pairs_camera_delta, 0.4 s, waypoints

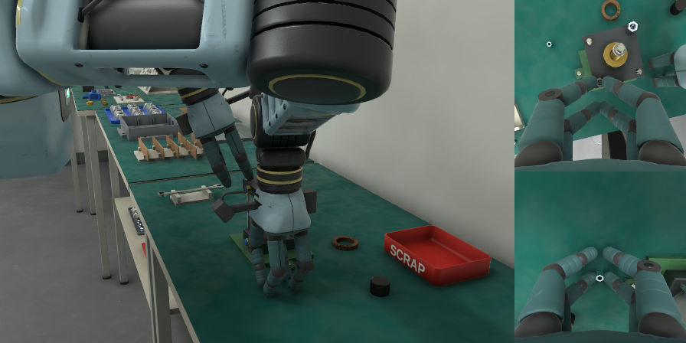R 29 148 690, 0 96 29, -39 -27 88, 5, tips 18 -11 131, 19 11 131, -19 12 131, -19 -13 131. L -33 6 793, 37 87 32, 11 30 -95, 4, tips 18 9 129, 19 -11 130, -19 -5 128, -19 5 128. Base. Camera 359, -1 -96 -29

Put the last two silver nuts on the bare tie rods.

R: position x=+0 y=-1 z=+0 grip=-3 thumb thumb_x=+0 thumb_y=+1 thumb_z=+0 index index_x=+0 index_y=-1 index_z=+0 middle middle_x=+0 middle_y=-2 middle_z=+0 ring ring_x=+0 ring_y=+4 ring_z=+0 | L: position x=+1 y=-3 z=+9 rotation rx=+0.1 ry=+27.2 rz=+8.0 grip=-4 thumb thumb_x=+0 thumb_y=-15 thumb_z=-7 index index_x=+0 index_y=+26 index_z=-14 middle middle_x=+0 middle_y=+19 middle_z=-11 ring ring_x=+0 ring_y=-20 ring_z=-12 | base forward=+0 left=+0 turn_left=+0.0
